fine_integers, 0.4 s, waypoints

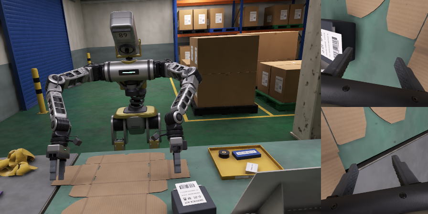R 676 -243 68, 56 1 -83, 83 2 56, 64. L 676 233 73, 56 1 -83, -83 -1 -56, 80. Base. Camera 1467 186 587, -95 -1 -30, 1 100 -5
67593,-24321,6839,18627,19020,5824,6423,67555,23259,7321,-18926,18695,-5741,8000,0,0,0

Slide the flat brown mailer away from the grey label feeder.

67943,-24317,4938,18627,19020,5826,6423,67853,23202,5461,-18923,18701,-5737,8000,0,1,2
